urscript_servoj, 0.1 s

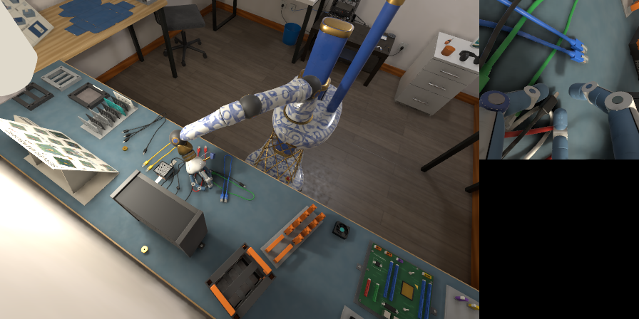R joints 28 78 -30 44 72 92 -69, 619 -225 23, 26 69 -68, 93 1 37, 29, tips 0 -22 146, 19 11 147, -19 13 147. Torso joints 515. Base. Camera 962 40 953, -49 -18 -85, -45 89 7
servoj([0.4955, 1.3683, -0.5158, 0.7676, 1.2618, 1.5995, -1.2117])
rq_move(203)
set_thumb([0.000, -0.022, 0.146])
set_index([0.019, 0.011, 0.147])
set_middle([-0.019, 0.013, 0.147])
set_torso([0.515])
set_base([0.000, 0.000, 0.0000])

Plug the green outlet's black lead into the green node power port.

servoj([0.5103, 1.3835, -0.5150, 0.7419, 1.2590, 1.6051, -1.2061])
rq_move(194)
set_thumb([0.000, -0.028, 0.148])
set_middle([-0.023, 0.010, 0.147])
set_base([0.000, 0.000, 0.0002])
